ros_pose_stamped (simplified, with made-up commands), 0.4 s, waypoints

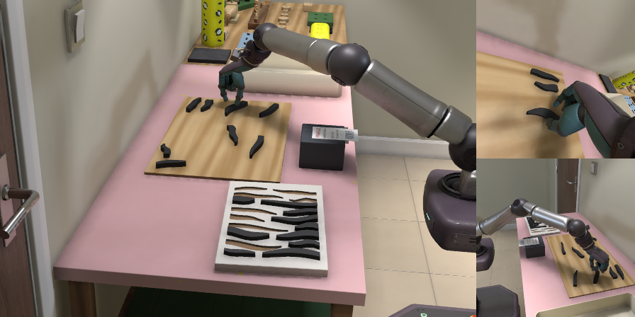R 686 -376 45, 0 0 -100, 84 -55 0, 16, tips 15 25 124, 15 69 126, 7 43 74, -10 41 66, -21 39 59. Base. Camera 428 1575 774, 11 -90 -42, -99 -13 2
pose: {position: {x: 0.6862, y: -0.3755, z: 0.0446}, orientation: {x: 0.879, y: 0.476, z: 0.000, w: 0.001}}
gripper: {position: 0.0162}
thumb: {thumb_x: 0.0150, thumb_y: 0.0248, thumb_z: 0.1244}
index: {index_x: 0.0145, index_y: 0.0686, index_z: 0.1255}
middle: {middle_x: 0.0067, middle_y: 0.0434, middle_z: 0.0738}
ring: {ring_x: -0.0098, ring_y: 0.0407, ring_z: 0.0659}
little: {little_x: -0.0211, little_y: 0.0394, little_z: 0.0592}
base: {forward: 0.0000, left: 0.0000, turn_left: 0.000}

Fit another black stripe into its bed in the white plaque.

pose: {position: {x: 0.6851, y: -0.3752, z: 0.0290}, orientation: {x: 0.879, y: 0.476, z: 0.000, w: 0.000}}
gripper: {position: 0.0145}
thumb: {thumb_x: 0.0151, thumb_y: 0.0272, thumb_z: 0.1244}
index: {index_x: 0.0149, index_y: 0.0654, index_z: 0.1255}
middle: {middle_x: 0.0066, middle_y: 0.0435, middle_z: 0.0739}
ring: {ring_x: -0.0100, ring_y: 0.0404, ring_z: 0.0664}
little: {little_x: -0.0208, little_y: 0.0394, little_z: 0.0592}
